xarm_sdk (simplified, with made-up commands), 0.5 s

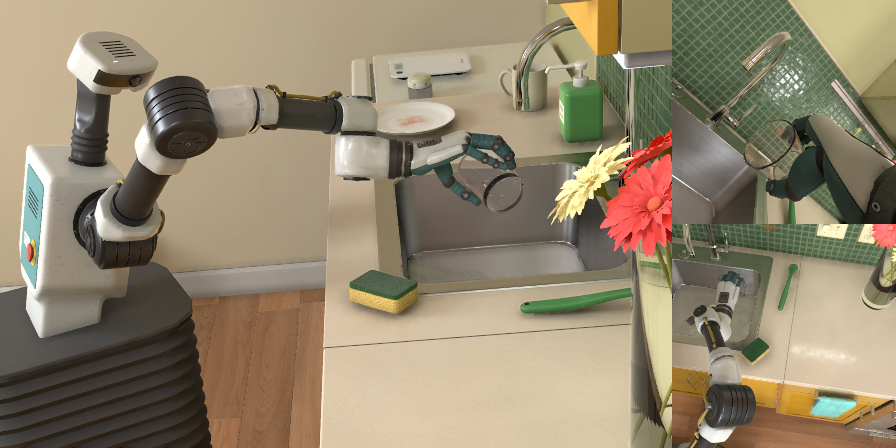R 639 -476 1057, 60 -40 -69, 68 -20 71, 67, tips 15 7 124, 21 89 125, 4 90 125, -12 87 122, -26 83 111. Camera -239 -1871 1769, 36 83 -42, 90 -43 -10
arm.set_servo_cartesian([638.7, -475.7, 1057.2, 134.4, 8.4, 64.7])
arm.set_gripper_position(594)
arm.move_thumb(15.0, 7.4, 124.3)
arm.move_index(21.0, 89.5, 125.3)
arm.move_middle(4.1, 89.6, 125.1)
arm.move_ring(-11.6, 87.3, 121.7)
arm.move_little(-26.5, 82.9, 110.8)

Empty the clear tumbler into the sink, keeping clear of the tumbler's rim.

arm.set_servo_cartesian([608.4, -500.1, 1061.2, 138.7, -17.9, 44.6])
arm.set_gripper_position(462)
arm.move_thumb(15.7, 40.9, 118.4)
arm.move_index(20.4, 70.9, 124.4)
arm.move_middle(4.1, 79.2, 124.0)
arm.move_ring(-10.8, 82.5, 121.7)
arm.move_little(-27.6, 85.6, 108.9)
